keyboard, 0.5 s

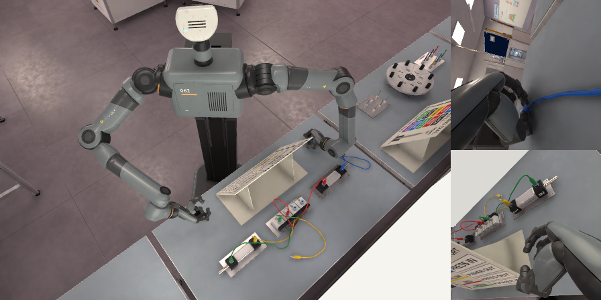R -127 1167 478, 67 27 69, 37 69 -63, 12, tips 17 27 108, 26 66 109, 6 44 75, -13 40 66. L 366 1311 874, -57 80 17, -1 20 -98, 0, tips 16 -35 106, 25 -58 107, 6 -44 66, -13 -42 59. Base. Camera 1314, -3 84 54, 100 4 0

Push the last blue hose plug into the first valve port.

L> r19 s1 thumb 0 0 1 index 0 0 1 middle 0 -1 -2 ring 0 -2 -2
